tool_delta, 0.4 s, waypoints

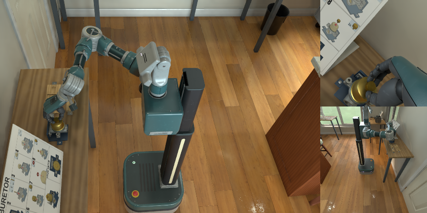R -360 1212 778, 1 100 -2, -95 0 -32, 14, tips 14 32 124, 24 62 126, 7 61 124, -10 41 57, -22 41 52. Base. Camera 2193, 8 81 59, 100 -9 0

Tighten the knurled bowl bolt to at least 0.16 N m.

R503499500498499596499t500499500i500501500m500501500r500500500l500500500 B500500500
